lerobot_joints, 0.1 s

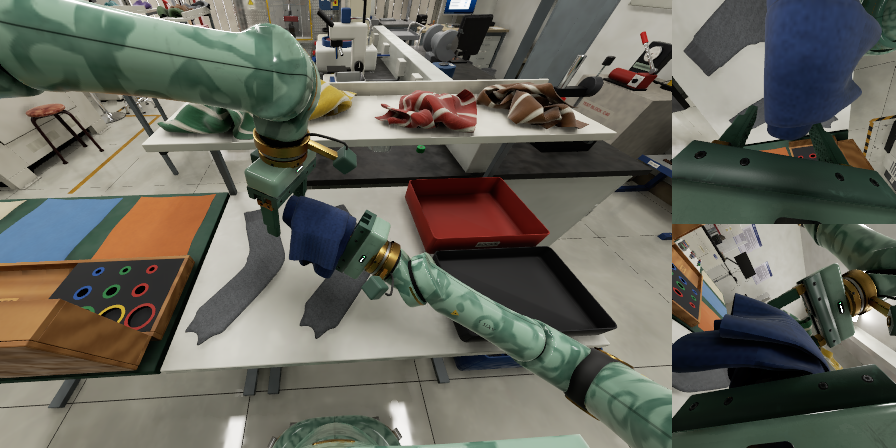R joints 32 33 -51 125 149 0 173, 436 25 229, 43 85 30, 7 -37 93, 5. L joints 128 18 -107 103 140 -100 -7, 456 68 224, 6 12 -99, -89 45 0, 72. Torso joints 271. Base. Head -3 48. Camera 173 -4 504, 67 -3 -74, -5 -100 0
{"right_j1.pos": 31.6, "right_j2.pos": 33.2, "right_j3.pos": -51.2, "right_j4.pos": 124.6, "right_j5.pos": 149.2, "right_j6.pos": -0.2, "right_j7.pos": 173.4, "right_grip.pos": 5, "left_j1.pos": 127.9, "left_j2.pos": 18.4, "left_j3.pos": -107.2, "left_j4.pos": 103.4, "left_j5.pos": 140.1, "left_j6.pos": -100.5, "left_j7.pos": -6.9, "left_grip.pos": 66, "t1.pos": 270.7, "forward.pos": 0.0, "left.pos": 0.0, "turn_left.pos": 0.0, "pan.pos": -2.9, "tilt.pos": 47.9}

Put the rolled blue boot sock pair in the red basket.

{"right_j1.pos": 31.6, "right_j2.pos": 33.2, "right_j3.pos": -51.3, "right_j4.pos": 124.6, "right_j5.pos": 149.2, "right_j6.pos": -0.1, "right_j7.pos": 173.5, "right_grip.pos": 0, "left_j1.pos": 127.6, "left_j2.pos": 16.9, "left_j3.pos": -107.1, "left_j4.pos": 103.6, "left_j5.pos": 139.7, "left_j6.pos": -99.7, "left_j7.pos": -5.7, "left_grip.pos": 66, "t1.pos": 270.8, "forward.pos": 0.0, "left.pos": 0.0, "turn_left.pos": 0.0, "pan.pos": -3.1, "tilt.pos": 48.0}
